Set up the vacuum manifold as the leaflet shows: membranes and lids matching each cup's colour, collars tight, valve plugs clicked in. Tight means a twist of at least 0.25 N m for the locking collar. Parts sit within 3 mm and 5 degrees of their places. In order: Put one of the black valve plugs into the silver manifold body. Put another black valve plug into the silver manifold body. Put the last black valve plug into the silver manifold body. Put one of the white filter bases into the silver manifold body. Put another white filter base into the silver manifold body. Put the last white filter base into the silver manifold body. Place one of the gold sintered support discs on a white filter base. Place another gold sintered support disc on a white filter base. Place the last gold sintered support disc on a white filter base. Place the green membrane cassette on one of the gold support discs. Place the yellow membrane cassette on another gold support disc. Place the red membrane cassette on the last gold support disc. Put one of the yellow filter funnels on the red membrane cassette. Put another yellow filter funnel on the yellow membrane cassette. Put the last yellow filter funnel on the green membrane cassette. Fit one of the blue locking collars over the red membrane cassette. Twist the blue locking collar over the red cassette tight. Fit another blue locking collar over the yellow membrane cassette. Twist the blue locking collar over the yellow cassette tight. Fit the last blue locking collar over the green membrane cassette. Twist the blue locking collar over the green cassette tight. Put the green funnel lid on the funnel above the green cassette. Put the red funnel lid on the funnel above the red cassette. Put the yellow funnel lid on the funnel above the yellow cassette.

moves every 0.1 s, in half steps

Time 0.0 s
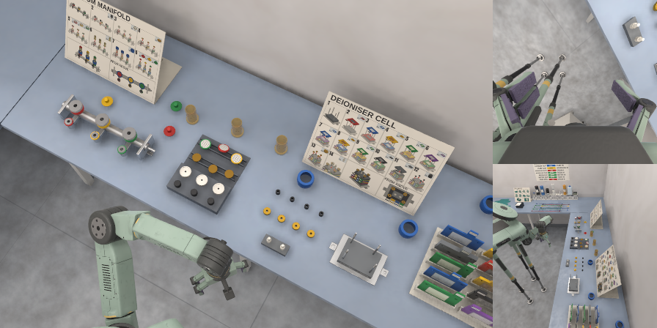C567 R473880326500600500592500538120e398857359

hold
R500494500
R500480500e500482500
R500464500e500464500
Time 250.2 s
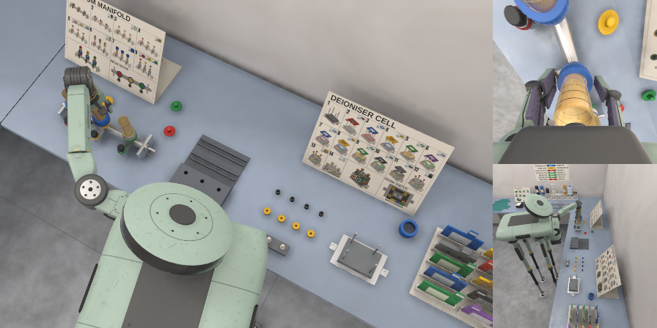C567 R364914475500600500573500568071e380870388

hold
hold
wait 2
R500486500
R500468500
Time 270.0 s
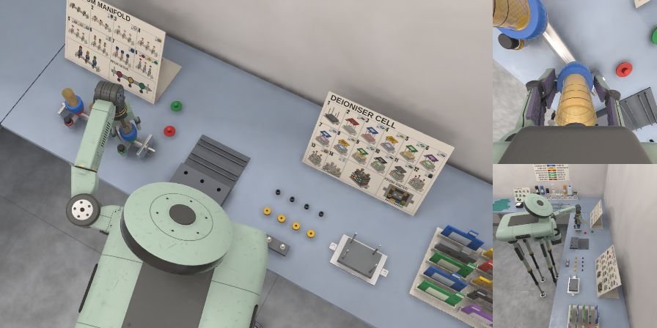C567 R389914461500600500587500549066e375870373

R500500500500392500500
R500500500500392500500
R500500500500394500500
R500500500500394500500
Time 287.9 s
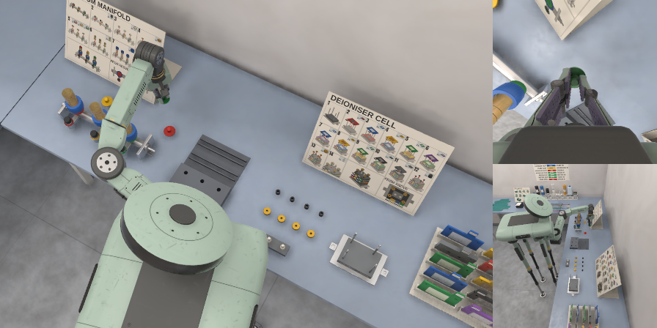C567 R418904489500600501591500542014e391862406

R444424446
R437430441
R433440435
R434448433
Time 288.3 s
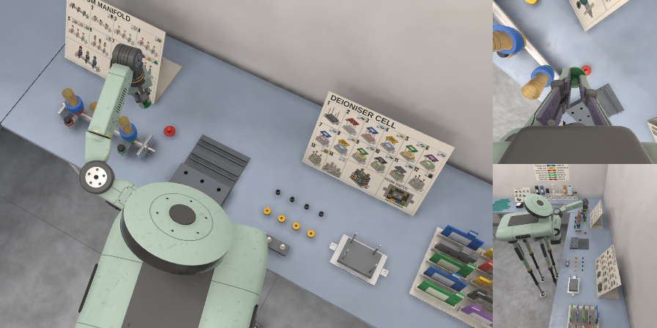C567 R405890476500600501591500542014e386856393

R434458433
R433468435
R442486445
R458502460
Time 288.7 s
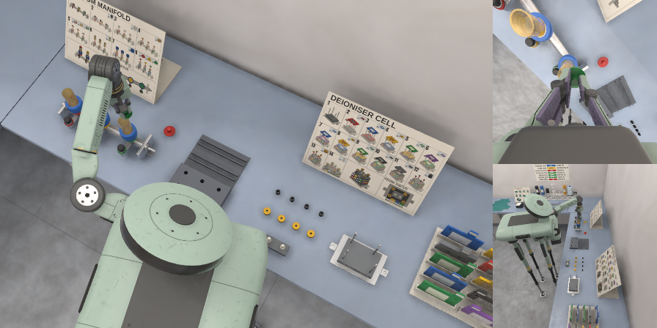C567 R392885463500600501591500542014e381854380

R473512475
R488514487
R497510497
hold
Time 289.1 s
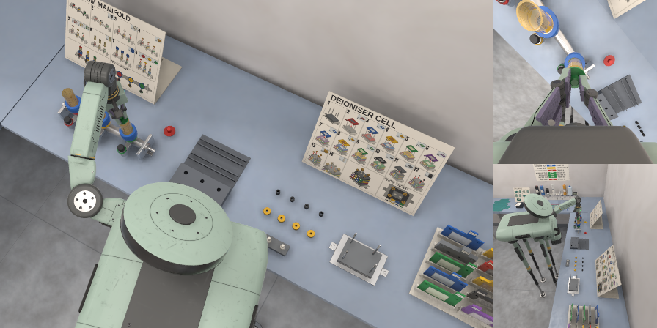C567 R389887461500600500591500542014e380856376

hold
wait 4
R500502500
R500504500
R498508499
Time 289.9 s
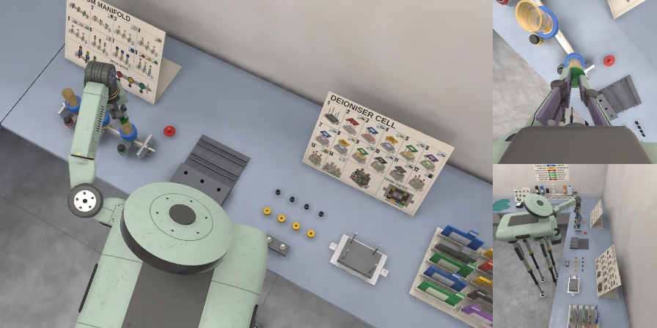C567 R389888461500600500591500542014e380856376

R500510500
R500512500e500500496
R500512500
R500512500
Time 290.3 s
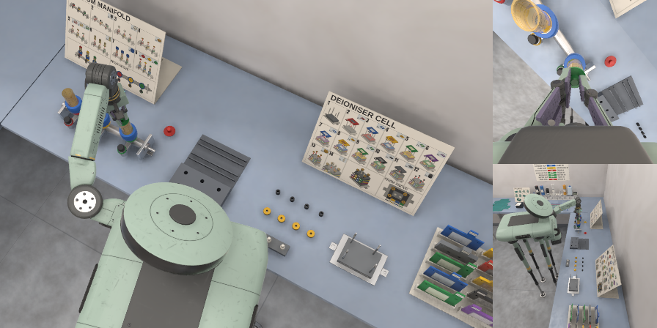C567 R389890461500600500591500542014e379856376

R500510500
hold
hold
hold
R500502500500500500516
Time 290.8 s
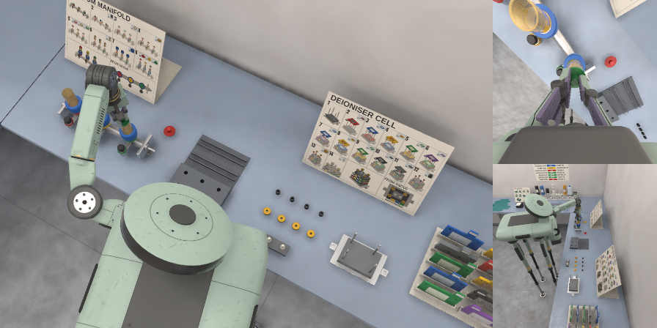C567 R389891461500600500591500542014e379857375

hold
hold
hold
hold
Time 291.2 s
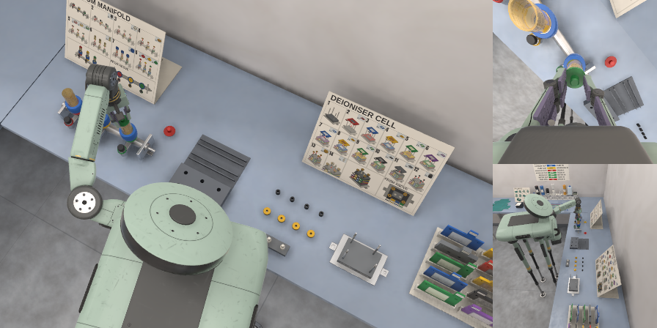C567 R389891461500600500591500542030e379857375

hold
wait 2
R500488500
R500472500
R504446500
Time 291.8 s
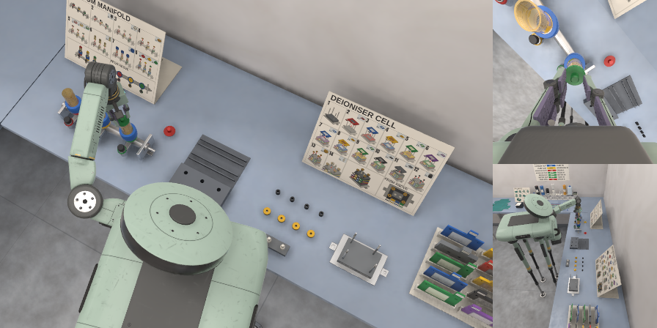C567 R389887461500600500591500542030e380856376

R513426499500502500500
R541424494500504500500
R568436492500506500500e517474517
R591466488500508500500
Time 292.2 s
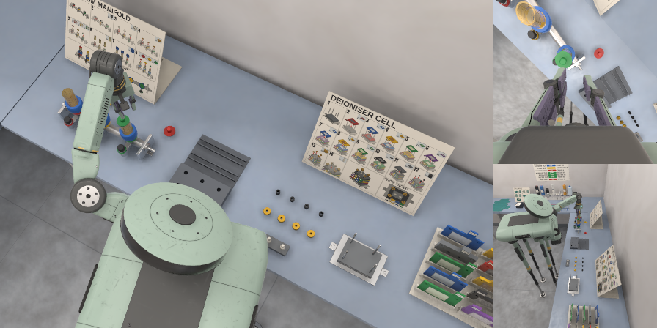C567 R400872460500600501592500539030e383849378

R599496487498510499500
R597516488498508499500
R592524489500506500500
R577524489500506500500
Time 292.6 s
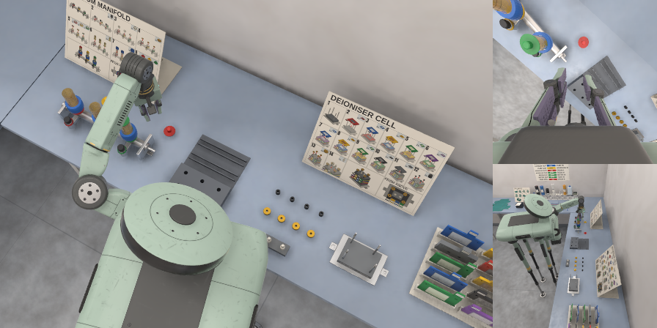C567 R420876457499600500594501534030e384848381

R561516492e502510518
R541510494e500510517
R524506499
R511502500
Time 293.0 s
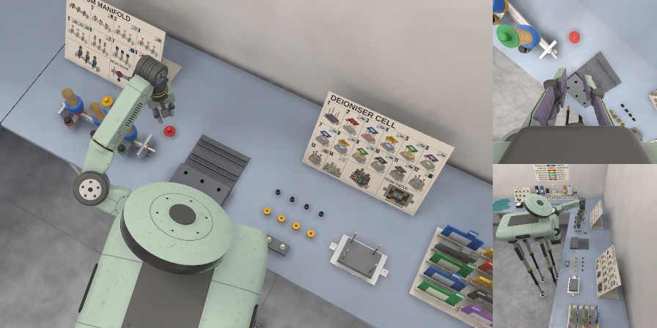C567 R428877456499600500595501533030e385849384

hold
hold
hold
Re496518509
Re495528518
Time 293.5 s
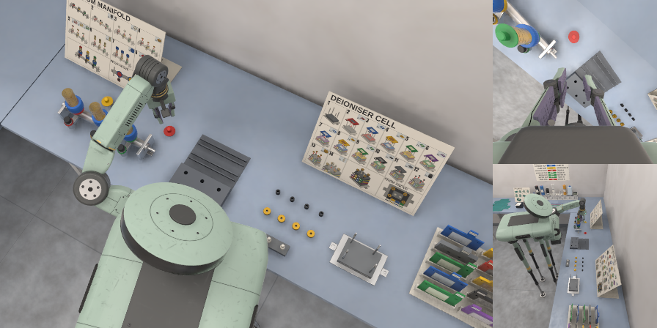C567 R428877456500600500595500533030e384851385

hold
hold
hold
B500501501
B501505504
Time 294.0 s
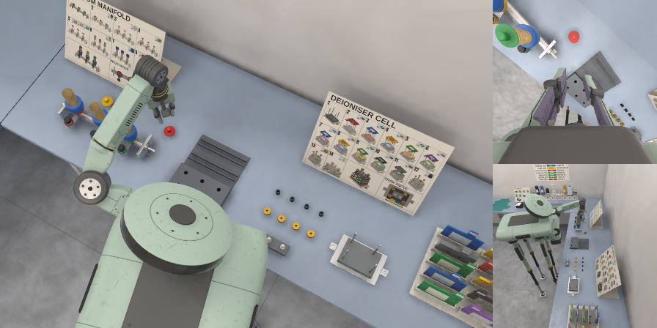C567 R428877456500600500595500533030e384853386

B502512508
B503519513
B504525517
B505531521
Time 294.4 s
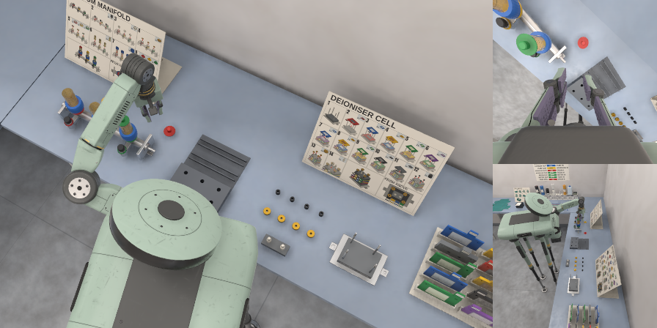C567 R415877458500600500593500536030e374853387

B506535524
B506538527
B506540529
B506541529
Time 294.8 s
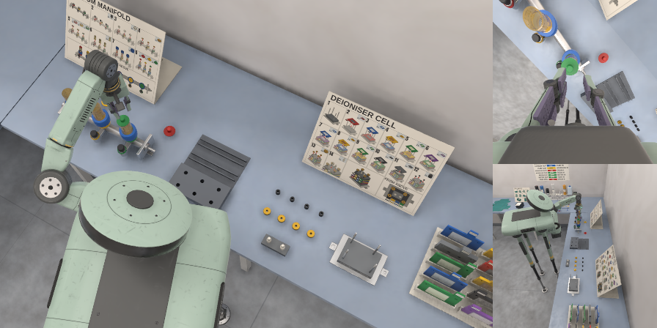C567 R389877462500600500590500543030e353853387

B506541529
B506539527
B506535525
B505531522
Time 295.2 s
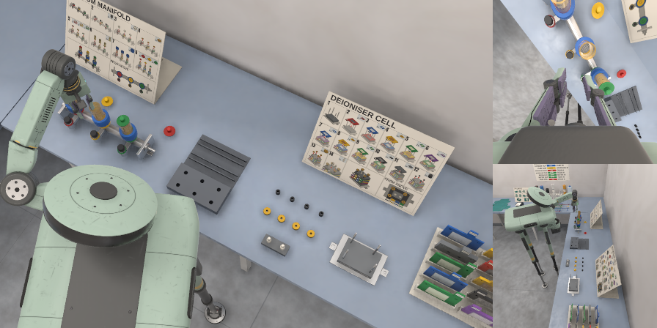C567 R360877463500600500586500550030e331853386

B504527519
B503521515
B503514510
B502507505
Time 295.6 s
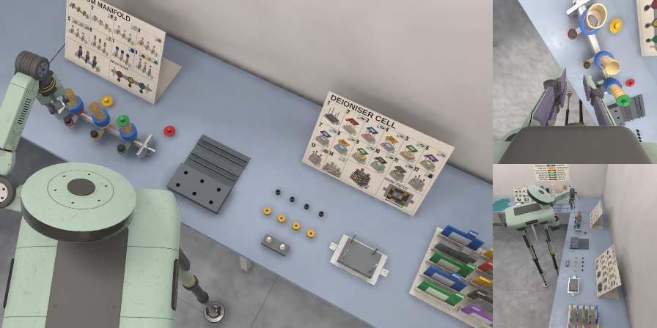C567 R343877462500600500584500554030e318853384

hold
hold
hold
hold
